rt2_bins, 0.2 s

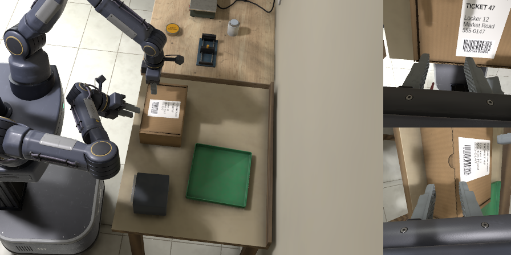R 439 34 86, 75 17 -64, 65 -4 76, 33. L 514 123 140, 0 0 -100, -9 -100 0, 50. Base. Camera 594 -950 1530, 3 54 -84, 100 1 5

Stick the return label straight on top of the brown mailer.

0 129 107 144 124 153 125 102 138 156 143 128 128 128 93 128 128 128
